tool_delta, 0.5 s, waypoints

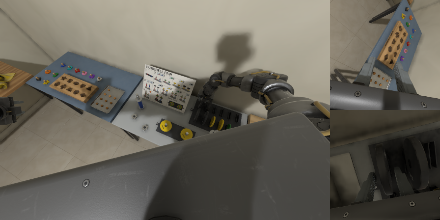R 311 764 500, 8 98 18, 91 0 -40, 38. L -708 467 264, -43 71 56, 6 -60 80, 40. Base. Head -14 62. Camera 860, 0 88 47, 100 0 0

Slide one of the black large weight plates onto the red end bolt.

R499500507499501500462 L500500500 B500500500
